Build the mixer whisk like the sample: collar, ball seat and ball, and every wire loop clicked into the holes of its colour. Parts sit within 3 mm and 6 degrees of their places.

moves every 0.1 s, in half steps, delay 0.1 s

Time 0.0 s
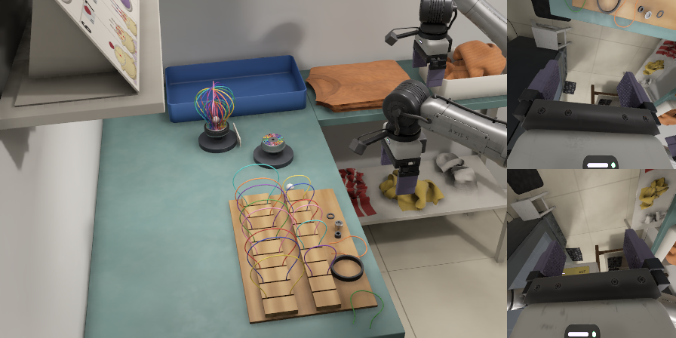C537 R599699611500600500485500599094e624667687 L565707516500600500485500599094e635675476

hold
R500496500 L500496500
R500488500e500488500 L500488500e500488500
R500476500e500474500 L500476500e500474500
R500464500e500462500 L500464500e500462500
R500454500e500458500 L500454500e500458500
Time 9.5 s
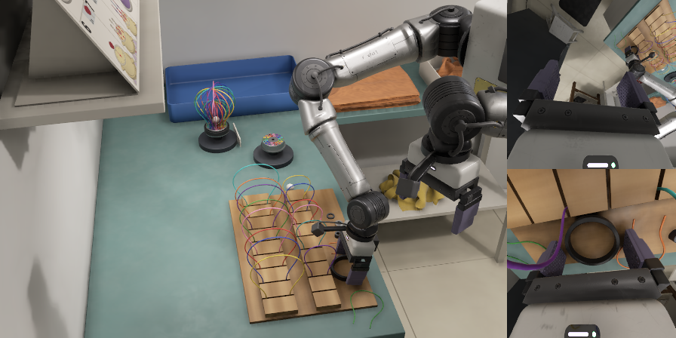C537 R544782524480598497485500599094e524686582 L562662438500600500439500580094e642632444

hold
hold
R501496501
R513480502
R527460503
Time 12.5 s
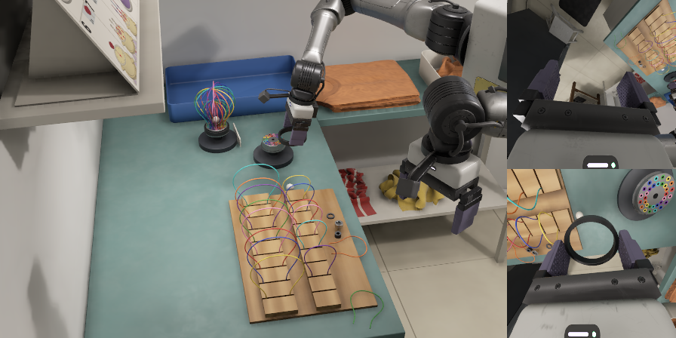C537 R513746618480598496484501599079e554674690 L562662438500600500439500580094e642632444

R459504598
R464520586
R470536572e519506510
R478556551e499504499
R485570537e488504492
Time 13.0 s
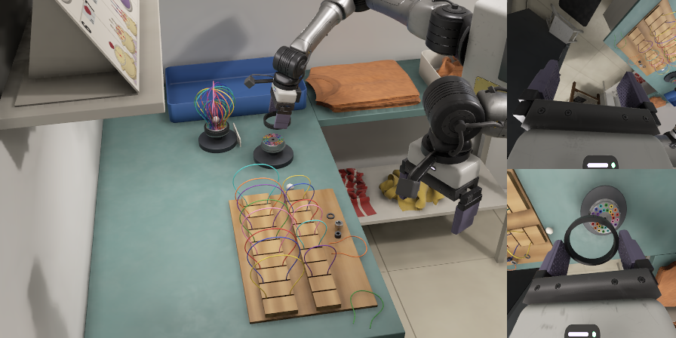C537 R503749641480598496484500599079e566675697 L562662438500600500439500580094e642632444

R492566521e474496486
R497552508e474492486
R500530503
R500510500
hold
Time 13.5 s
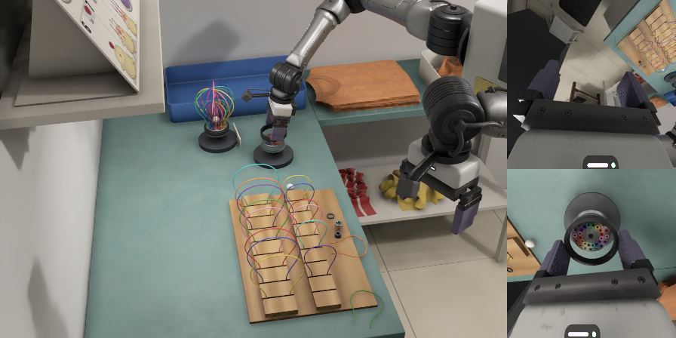C537 R501764647480598497485500599079e561674694 L562662438500600500439500580094e642632444

hold
R497506500502500493500
R495512497502500487500
R493514495502500487500
R496512498502500490500
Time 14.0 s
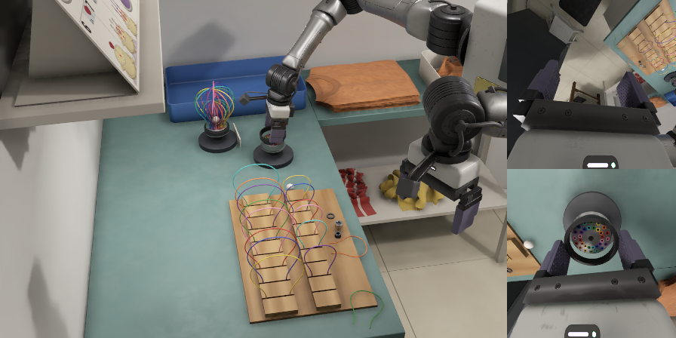C537 R500765646485599497485500599079e559674693 L562662438500600500439500580094e642632444

R500512500
R500510500
R501506499500500503500
R503502500500500506500
R503500500500500506500
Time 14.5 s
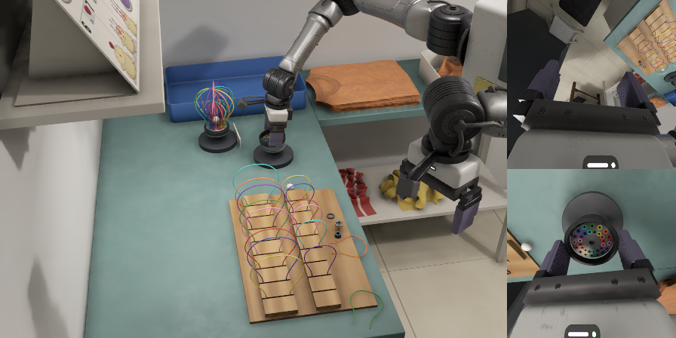C537 R500768646487599498485500599079e555674691 L562662438500600500439500580094e642632444

R503502500498500504500
R500502500498500504500
R501502501500500506500
R501502501500500506500
R500502500500500506500
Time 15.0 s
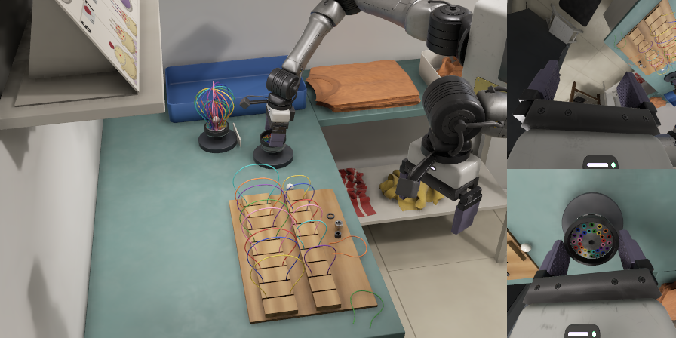C537 R501768646483598498485500599079e557674691 L562662438500600500439500580094e642632444

R499504499
R499506499500500503500
hold
R500502500
hold
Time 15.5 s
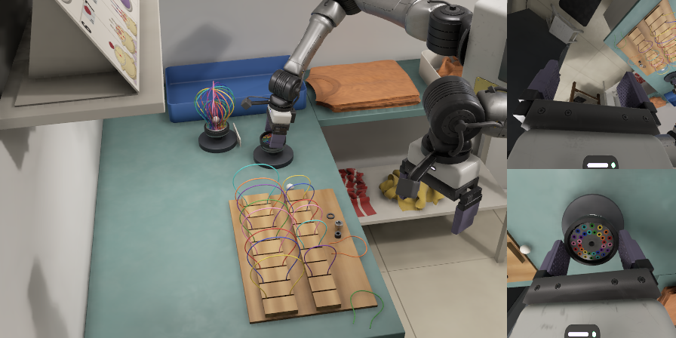C537 R500769646480598497485500599079e557674692 L562662438500600500439500580094e642632444

hold
R499506501
R499512501
R500516500
R500514500
R500508500
hold
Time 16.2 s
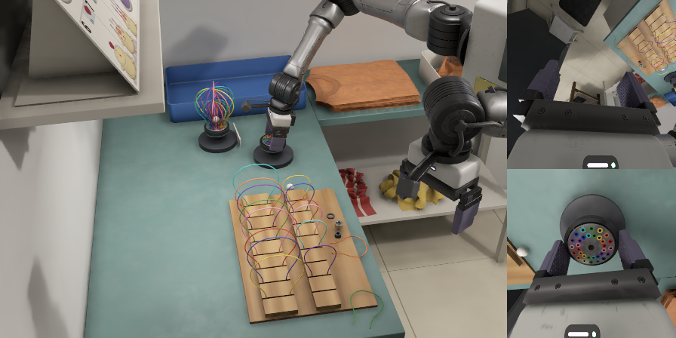C537 R500772646480598497485500599079e555674690 L562662438500600500439500580094e642632444

hold
R500502500500500500515
hold
hold
hold
hold
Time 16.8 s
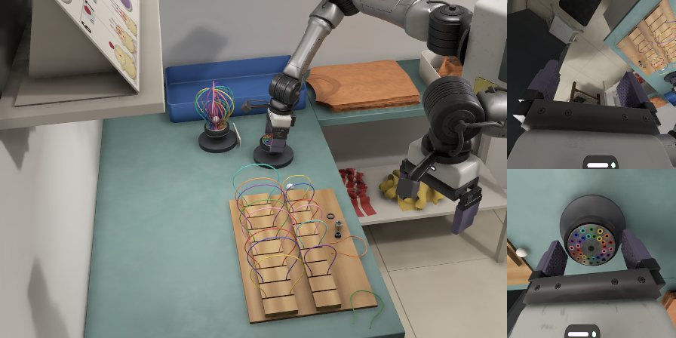C537 R500772646480598497485500599093e555674690 L562662438500600500439500580094e642632444

hold
R500486500
R501462499
R505434493
R511412482
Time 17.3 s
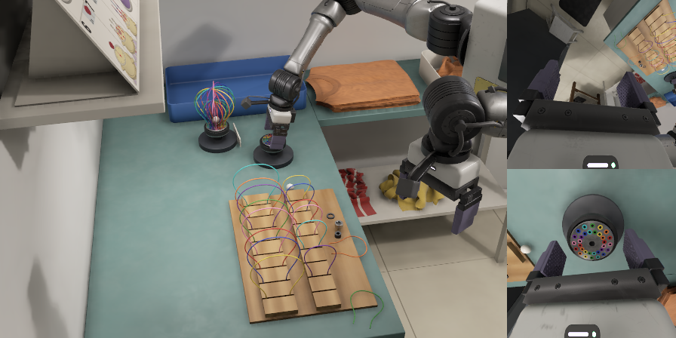C537 R501767646480598497485500599094e557674692 L562662438500600500439500580094e642632444

R516408464500500500460
R526420448500500500460
R535442431500500500460
R545462415
R550480402499500499460
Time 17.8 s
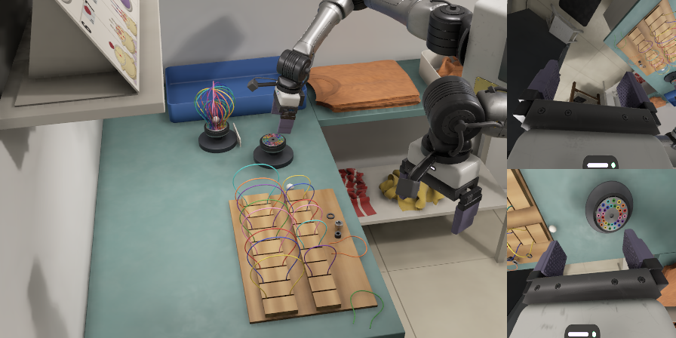C537 R507747634480598497485500599088e563672696 L562662438500600500439500580094e642632444

R552496398499500499460
R552504398501500499468
R553508397
R553506397
R553506397
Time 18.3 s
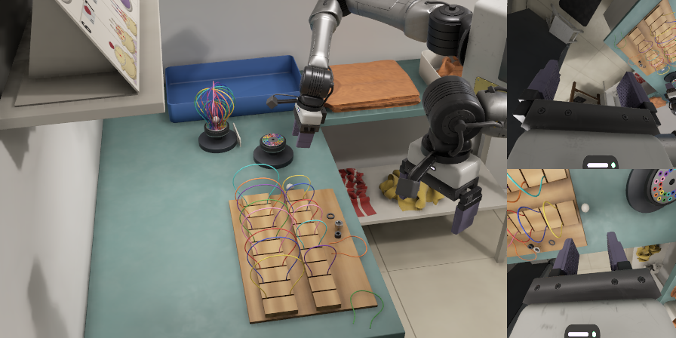C537 R521747607480598498485499599043e548673685 L562662438500600500439500580094e642632444

R553506397e420506410
R553508397e423508398
R552508398e429512389
R553512400e438520381
R550520405e448520381
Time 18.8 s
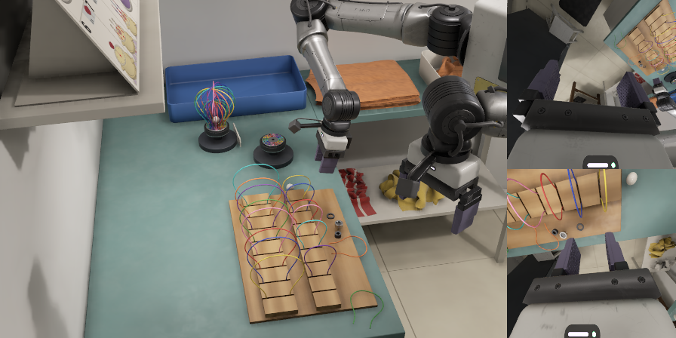C537 R534749581480598498485499599042e528676660 L562662438500600500439500580094e642632444

R543536416
R535556434
R527574452
R518576468
R508566485
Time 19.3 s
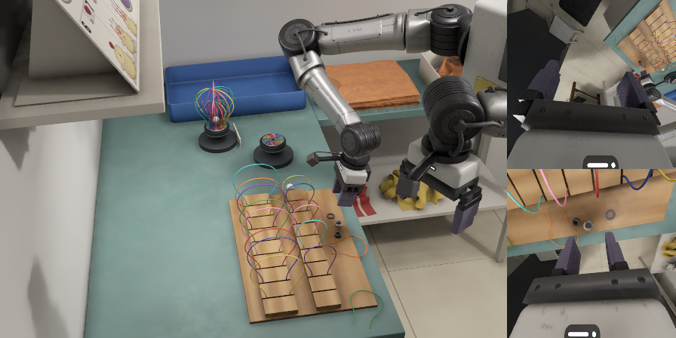C537 R544762562480598498485499599042e519685633 L562662438500600500439500580094e642632444

R502544496
R501520501
hold
R499500501
hold
R499508501
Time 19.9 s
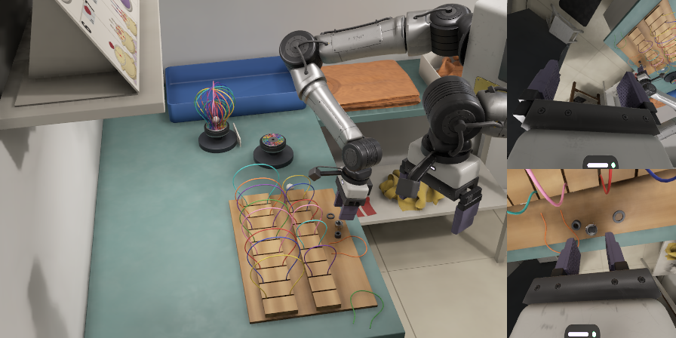C537 R545770561480598497485500599042e520691629 L562662438500600500439500580094e642632444

R500522500
R500534500
R500538500
R500534500e502514490
R500528500e501510492
